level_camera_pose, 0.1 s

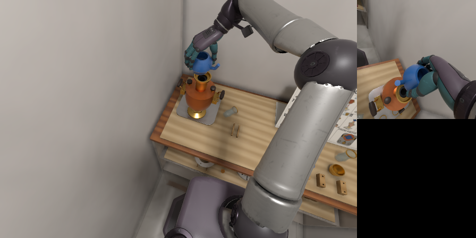R 92 446 520, 0 100 1, -96 0 -28, 81, tips 15 0 125, 21 94 125, 4 97 125, -13 95 121, -27 93 108. Base. Camera 858, 0 86 51, 100 0 0
R523612380500600501404500472081t500500500i500500500m500500500r500500500l500500500 B500500500

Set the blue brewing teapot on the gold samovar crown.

R528619386500600501411500455066t500532499i499483501m501490500r501494500
